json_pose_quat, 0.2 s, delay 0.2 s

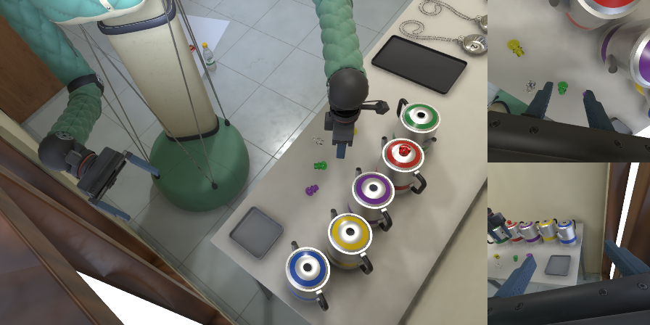R 668 117 281, 49 82 -30, 86 -51 5, 110. L 539 600 133, 6 -2 -100, 96 -27 6, 50. Camera 1045 437 981, -51 -10 -86, 9 98 -16
{"right": {"position": [0.668, 0.117, 0.281], "rotation": [0.277, -0.693, -0.413, -0.521], "gripper": 0.110}, "left": {"position": [0.539, 0.600, 0.133], "rotation": [0.024, 0.797, 0.603, 0.019], "gripper": 0.050}}

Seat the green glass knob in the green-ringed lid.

{"right": {"rotation": [0.278, -0.693, -0.412, -0.522]}, "left": {"position": [0.529, 0.566, 0.076], "rotation": [0.076, 0.765, 0.633, -0.093]}}
